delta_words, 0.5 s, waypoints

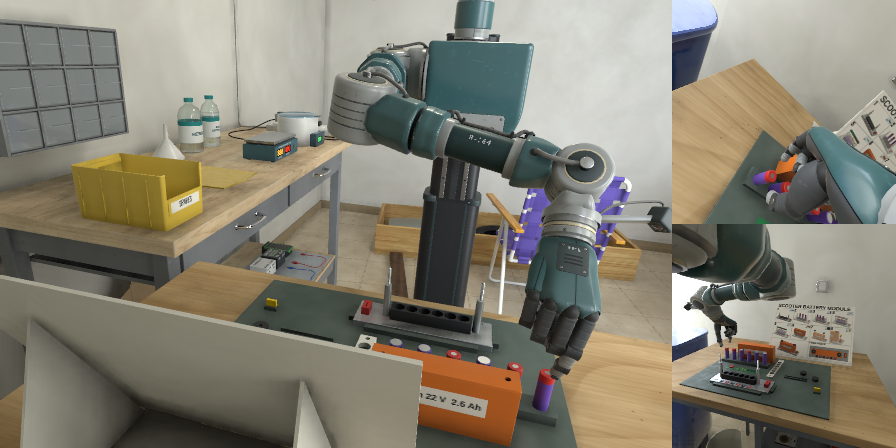R 278 330 459, -9 100 3, -29 0 -96, 29, tips 15 15 125, 15 74 126, 6 43 74, -10 40 67, -21 39 60. Base. Camera 1250, 1 35 94, 100 -4 0

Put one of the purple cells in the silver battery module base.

R left 1 down 24 away 1 tipaway 0 close 17t500510499i500493499m501500500r500499499l500501499 B500500500
